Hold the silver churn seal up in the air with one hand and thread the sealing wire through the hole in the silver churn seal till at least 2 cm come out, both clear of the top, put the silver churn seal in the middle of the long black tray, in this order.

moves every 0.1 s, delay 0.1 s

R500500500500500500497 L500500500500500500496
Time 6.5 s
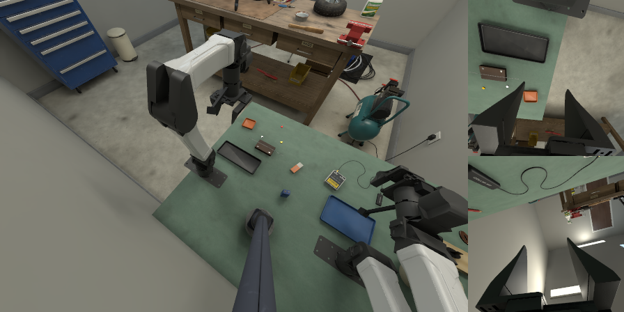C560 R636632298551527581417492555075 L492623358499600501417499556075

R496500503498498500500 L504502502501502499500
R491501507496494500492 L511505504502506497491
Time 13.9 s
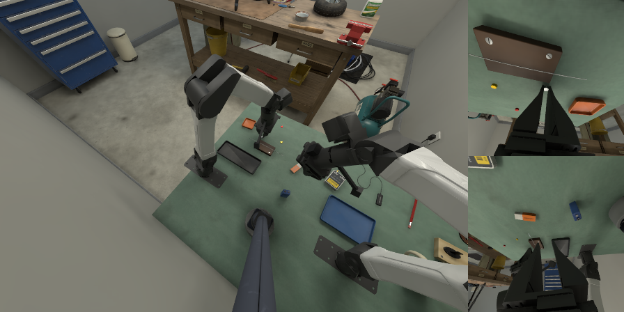C560 R565631303465590528444504418024 L537660363517595526414502551009

R488508521 L501486500
R483512534499498500500 L503476502
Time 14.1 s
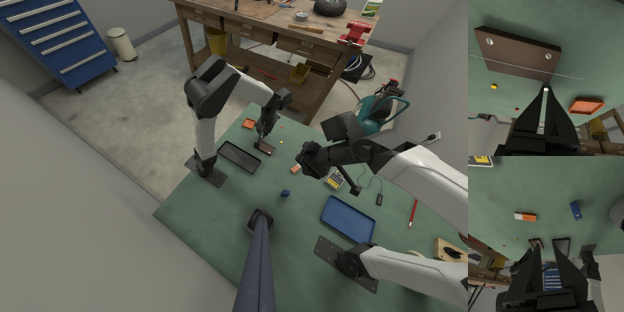C560 R564632305466590527444503417024 L537660363517595525414502551009

R479513542 L507468504500501498500
R477515548501499500500 L513464506498507495500
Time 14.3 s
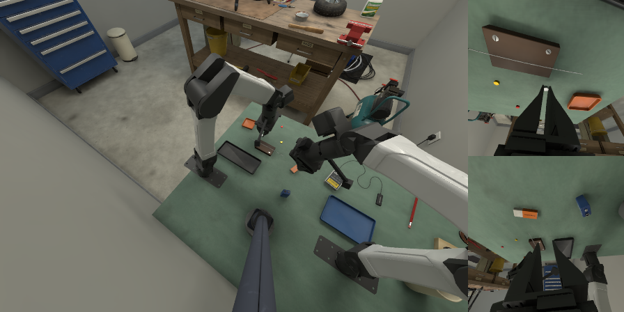C560 R560636314466591525444503417024 L537655363516596524414501551009

R478516549 L517465506494515492500
R480517546500500499500 L518468507491519490500
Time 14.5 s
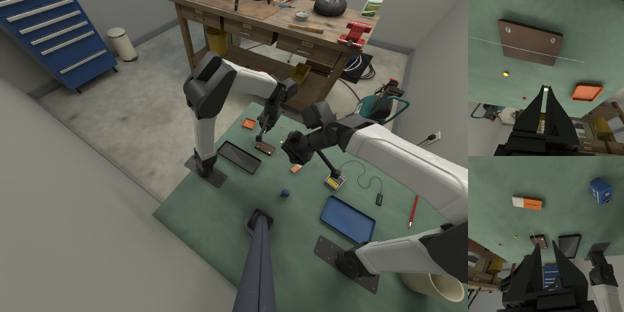C560 R556639323466591526445503417024 L540648364522596519419507558009

R481518543 L519473508489520490500
R483520538 L519478507489521492500
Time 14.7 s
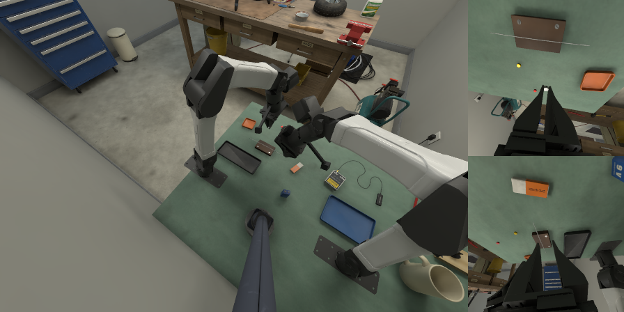C560 R552642331467591525445503417024 L544642366532594509429517568009

R486522532 L518480506489521492500
R489520526 L518478506488521492500
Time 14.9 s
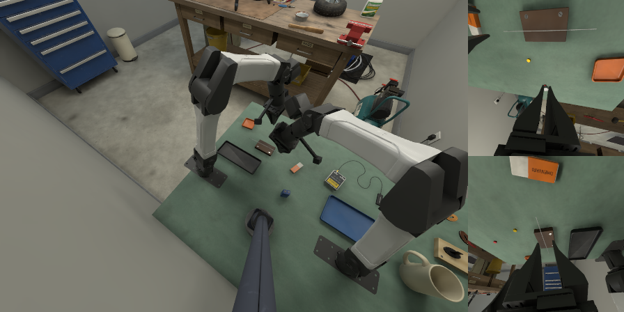C560 R550646337467591525445502417024 L548638367537593497441526576009

R491516520 L518477507488520492500
R494510514 L516480506490517493500
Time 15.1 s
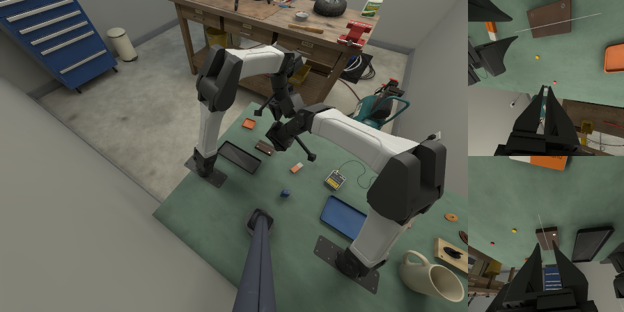C560 R549649339467591524445502417024 L551634368540591488451533581009

L512485504492513494500
L506492502495508497500
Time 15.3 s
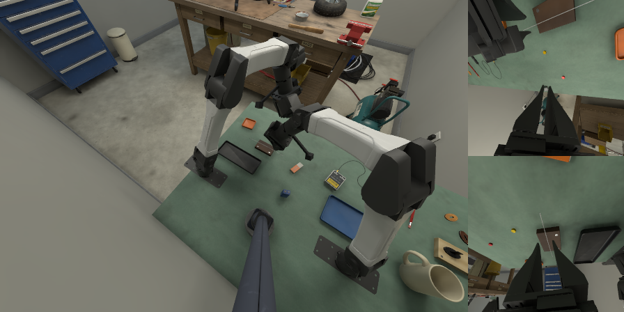C560 R548650341467591524445502417024 L554629369543587477463541584009

hold
L500501500498501500500
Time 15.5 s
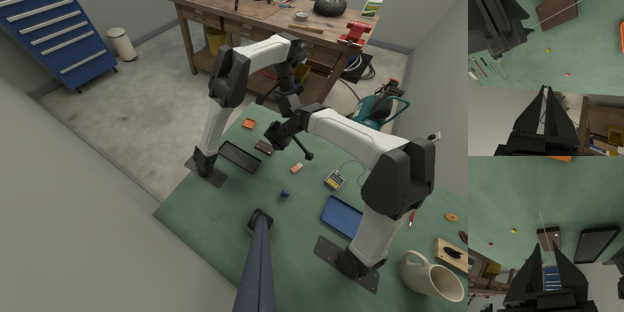C560 R548650341467591524445502417024 L555629369543586475466542584009

hold
L501502501
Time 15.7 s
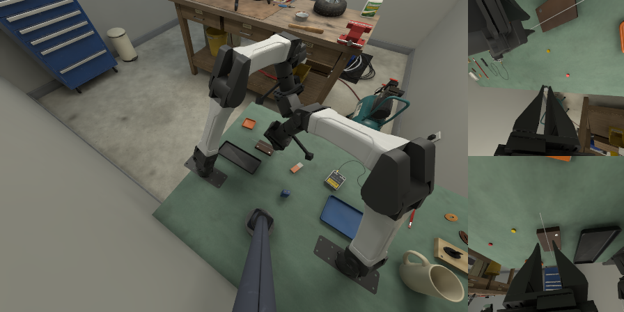C560 R548650341467591524445502417024 L555628369544586474466542584009

R498505505500500500500
R499508504499500500497
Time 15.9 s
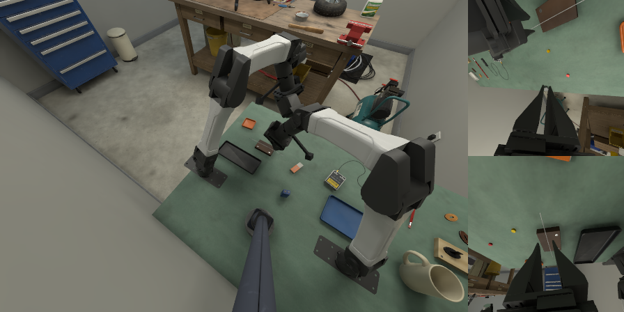C560 R548651341467591524445502417024 L555629369543586474466542584009

R499511502498500500500
R499513502497500500500
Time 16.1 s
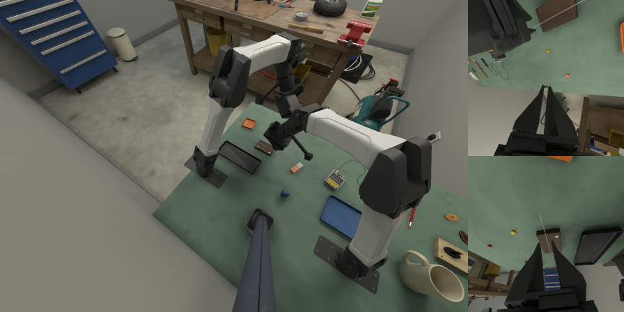C560 R548652341467592523445501417021 L555629369543586474466542584009

R500515501496500500500
R501516500495500501500
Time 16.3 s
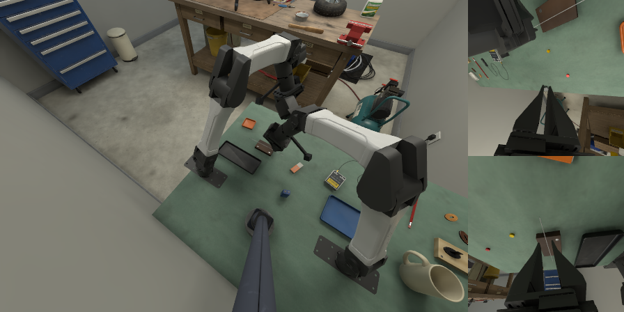C560 R548655341467592521445500417021 L555629369543586474466542584009

R501513499495500501500
R501510499496500501500
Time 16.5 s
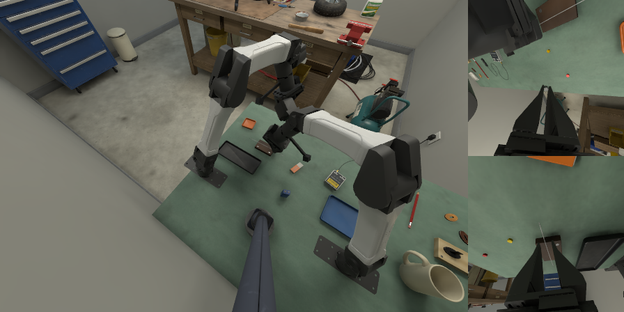C560 R549657341467593519444497417021 L555629369543586474466542584009

R501507500
hold
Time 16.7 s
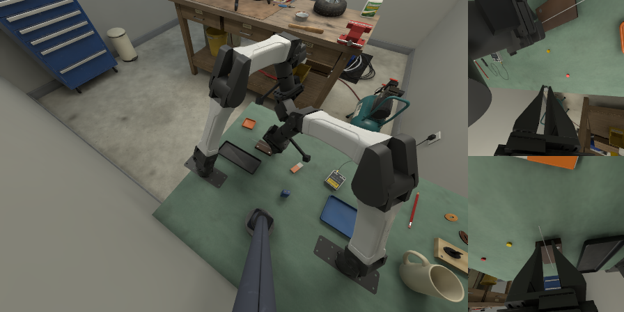C560 R549658341467593518444496417021 L555629369543586474466542584009

hold
hold
R500503500499500500495
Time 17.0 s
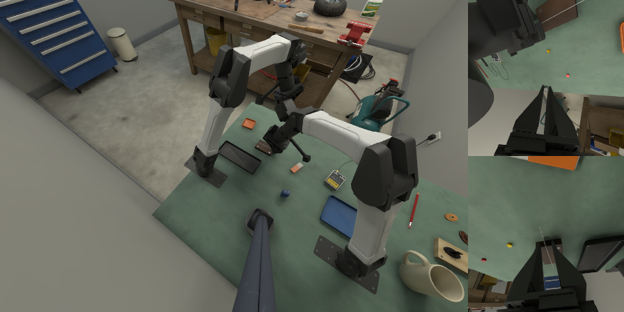C560 R549658341467593518444496417021 L555629369543586474466542584009

R500502500500500500500
R501502500500500500495
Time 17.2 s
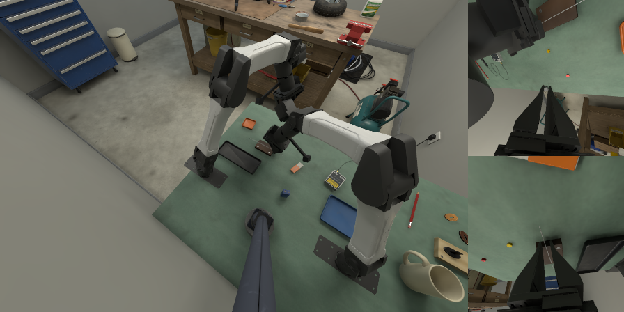C560 R549658341467593518444496417016 L555629369544586474466542584009

R501502500
R500502499500500500497
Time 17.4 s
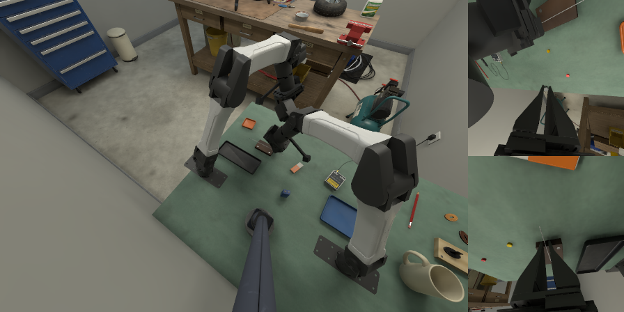C560 R549658341467593518444496417011 L555629369544586474466542584009

hold
R501502500500500500497
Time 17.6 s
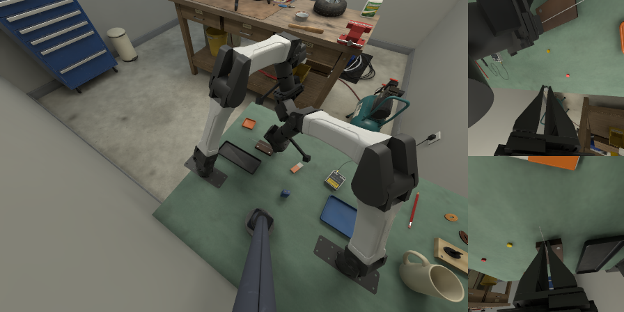C560 R549658341467593518444496417006 L555629369544586474466542584009

R501502500
hold
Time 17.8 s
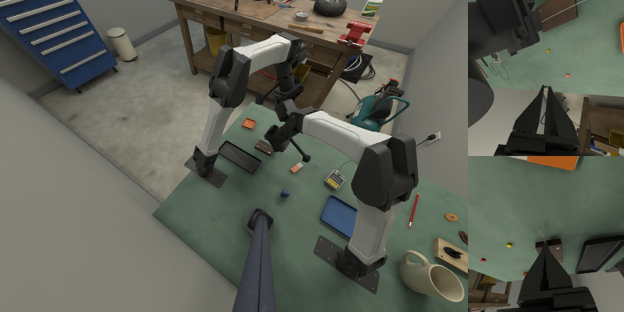C560 R549658340467593518444496417000 L555629369544586474466542584009

hold
R501495500502499500500
R502488499504498499500
R503481499507497499500
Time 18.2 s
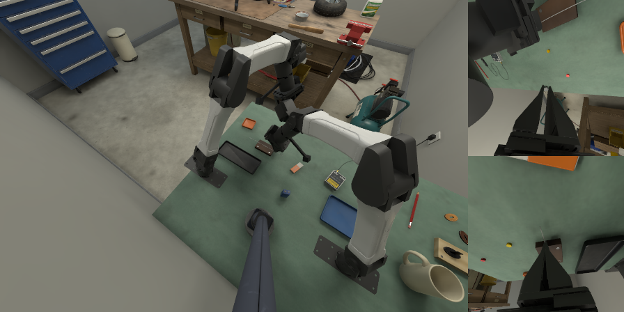C560 R549657340467593518445497416000 L555629369544586474466542584009

R502476500510496499500
R500475502516493498500
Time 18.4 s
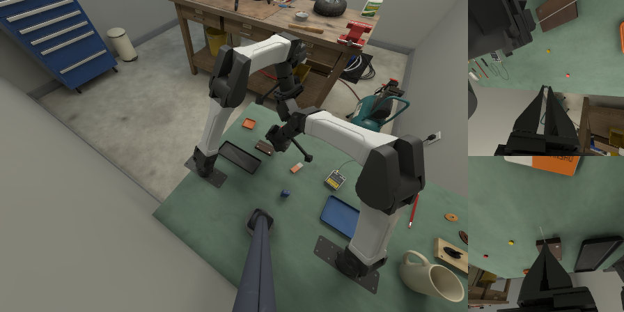C560 R550654340467592521447501415000 L555629369544586474466542584009

R498475502522490497500
R498477502525489497500
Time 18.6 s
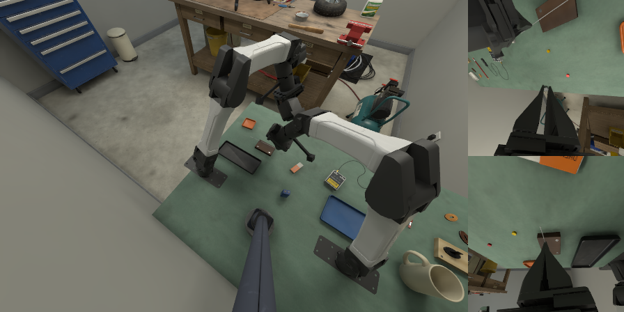C560 R549650340467589531453513413000 L555629369544586474466542584009

R498478502526488497500
R499480502526488496500
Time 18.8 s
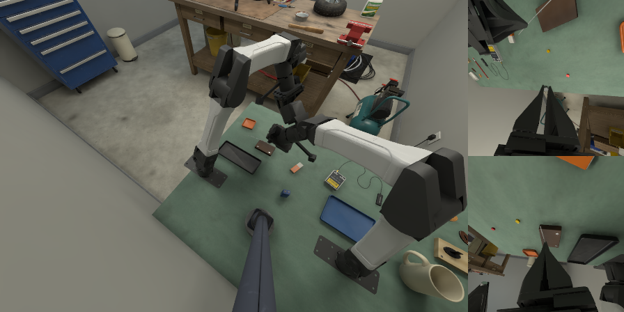C560 R549646340465583543460528413000 L555629369544586474466542584009

R499482502525489496500
R499483502525489496500
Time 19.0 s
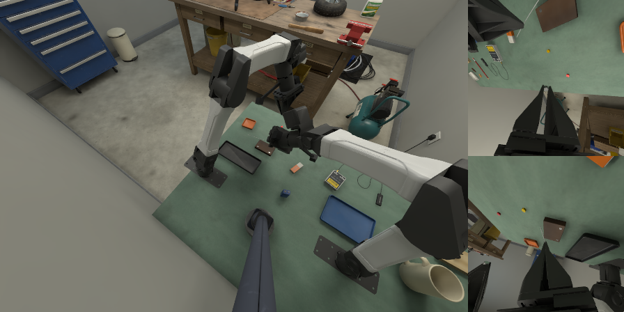C560 R548643340464576553468543416000 L555629369544586474466542584009

R499483502525489496500 L502501499
R499483501526488496500 L508498491
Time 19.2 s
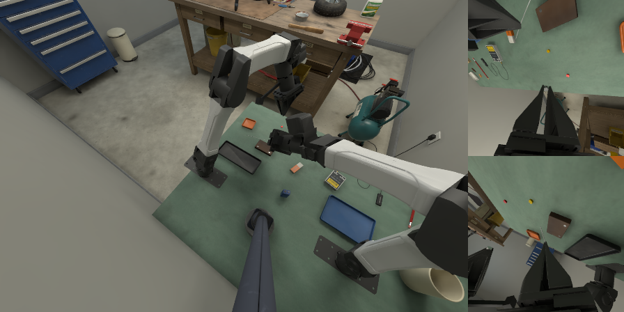C560 R548641341461568562476557422000 L555629369543586474466542584009

R498483501525488496500 L516496482
R498483501525489496500 L525492471
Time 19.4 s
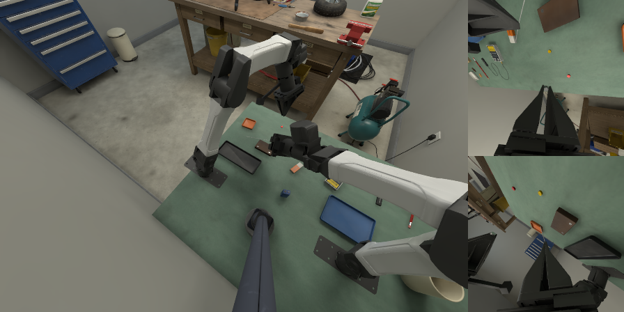C560 R548639341457559569484570430000 L557628366543586473466543583009

R498483500526489497500 L531489464
R498483499526489497500 L530487464501500499500
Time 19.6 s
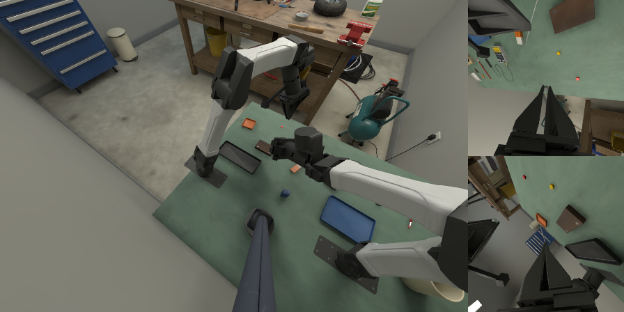C560 R547636342453548574490581442000 L562627358542586472466544583009

R496483499525488497500 L523488467
R495482499525487497500 L509492476
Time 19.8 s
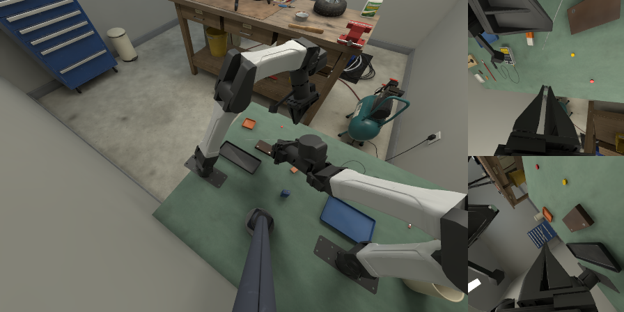C560 R547634341449537577496589455000 L567625351542586471466544583009

R496483499525487497500 L497495483
R498489499521490497500 L489497487
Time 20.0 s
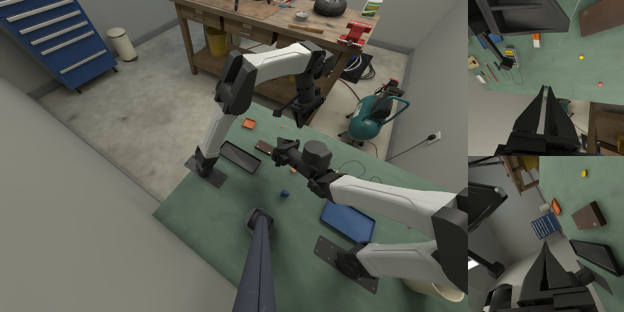C560 R546629341442524578501596471000 L567625348542586471466544583009

R499496498516492497500 L487498492
R500501498509495497500 L491498496
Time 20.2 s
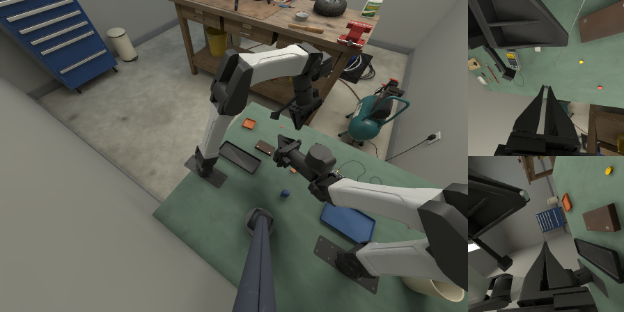C560 R546627341439515577503599483000 L564625346542586471466544583009

R500504498 L496498498
hold
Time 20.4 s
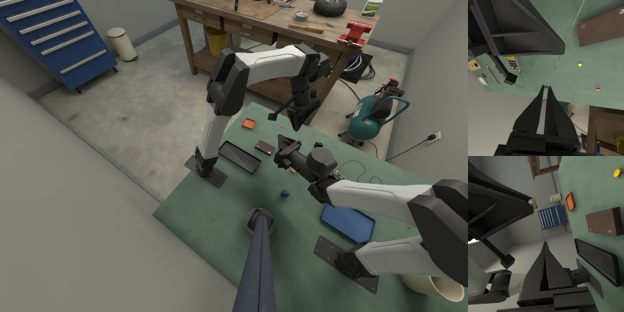C560 R546627341438514577505599486000 L563626345543586471466544583009

hold
hold
R500502499 L497497500502501498500
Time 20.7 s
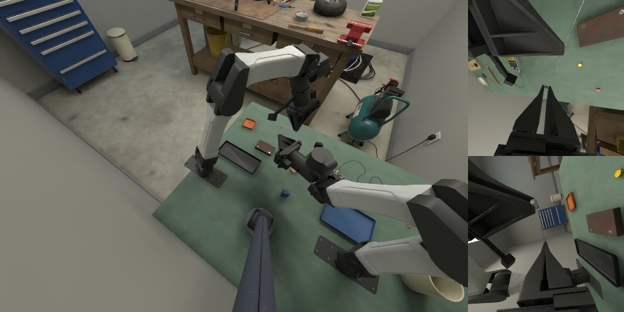C560 R546627341438514577505599486000 L563626345542586471466544583009

R499501500500500500500 L494497499502502498500
R499501500 L491497498502504497500
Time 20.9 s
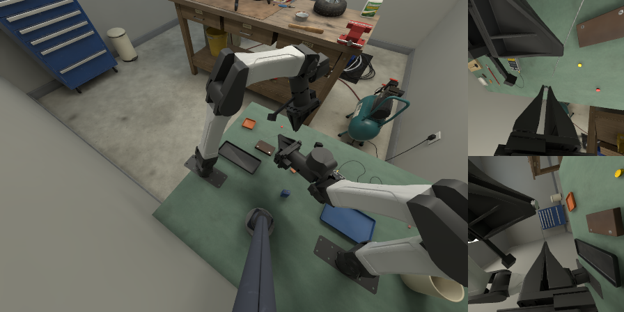C560 R545627341438514577505599486000 L562626345542586471467544584009

L490497498501505496500
L491497498501505495500
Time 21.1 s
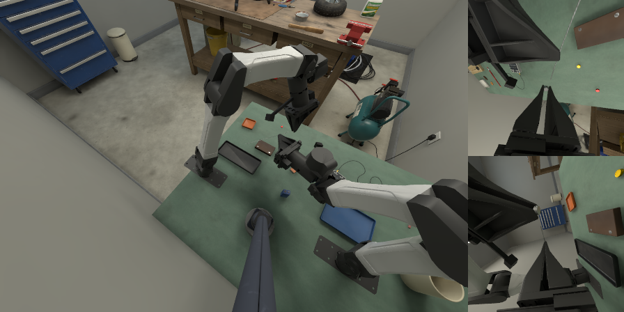C560 R545627341438514577505599486000 L560626345542586470471544585009

L494496499501504496500
L496496499
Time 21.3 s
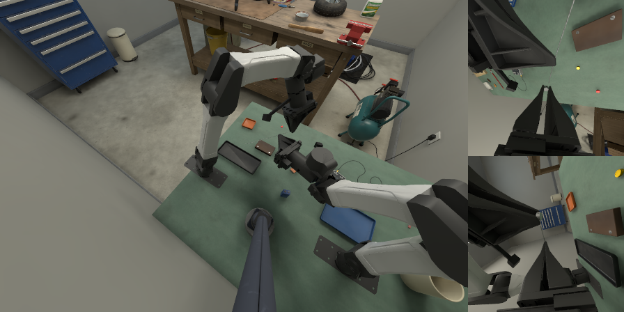C560 R545627341438514577505599486000 L559626344543585470474544586009

hold
hold
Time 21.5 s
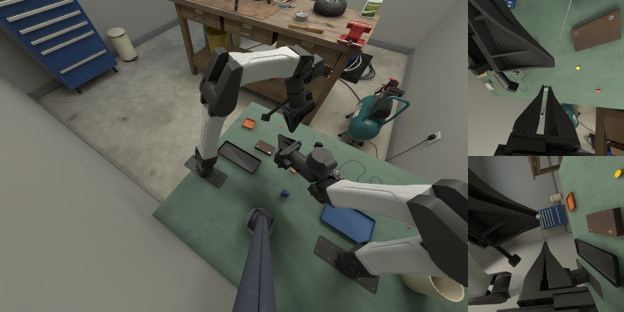C560 R545627341438514577505599486000 L558626344543585469474544586009

hold
R502501501499501502500 L499498501501503498500
R504502502498502503500 L499501502503505498500
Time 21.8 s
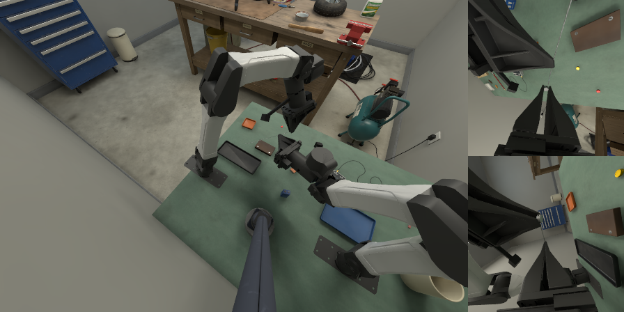C560 R546627341438514577504599486000 L558626344543585469475543587009

R503501502
R503501502499501501500
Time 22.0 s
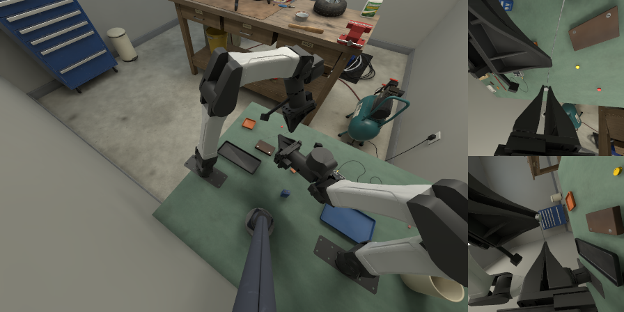C560 R546627341438514577502599485000 L558626344543585469478542588009

hold
hold
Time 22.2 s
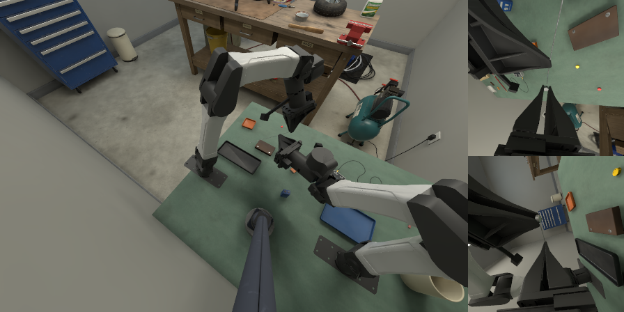C560 R546627342438514578502599484000 L558626345543585469478542588009

R505500502 L500500500
R507500503500502500500 L500500500500500500500
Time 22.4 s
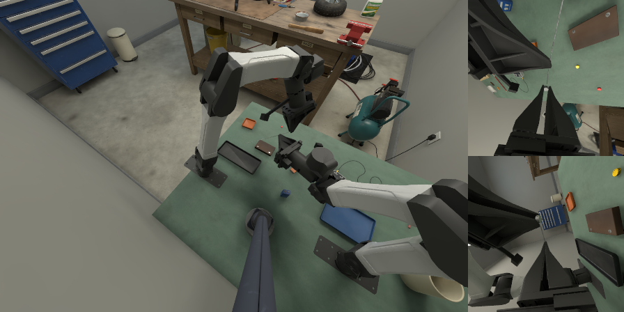C560 R547627342439514578502599484000 L558626344542585469478542588009

R508500504500502500500
R507500503500502500500
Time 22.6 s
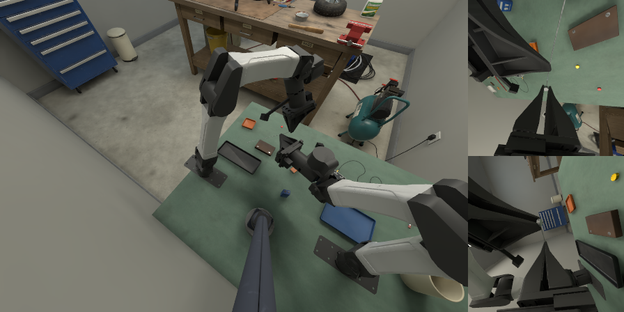C560 R548627342440514579502599484000 L558626345543585469478543588009

R506499503
L500500500
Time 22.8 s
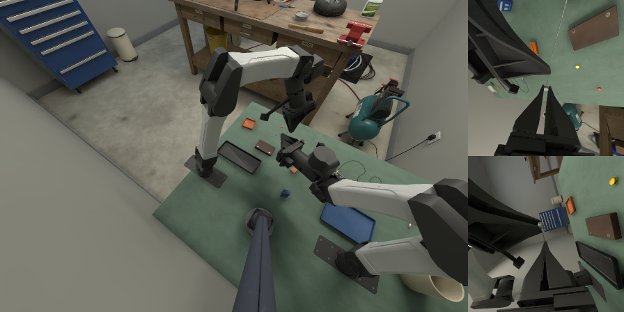C560 R549627343440514579502599484000 L558626344543585469478542588009

R502500501
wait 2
R505500502500501500500
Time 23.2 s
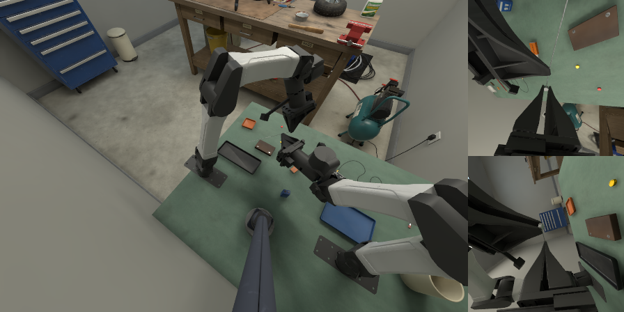C560 R549627343440514579502599484000 L558626344543585469478542588009

R509500503500502500500
R512500504500503500500
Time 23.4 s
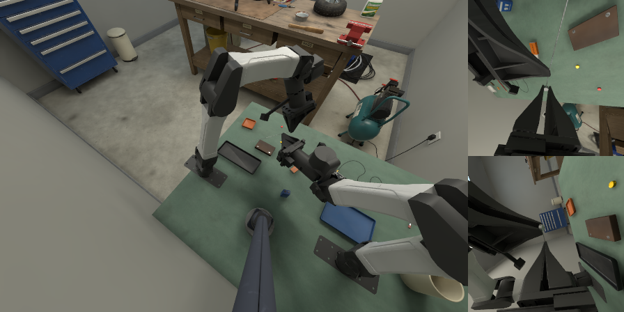C560 R551627343442514580502599484000 L558626344543585469478542588009

R511500504500503500500
R507500503
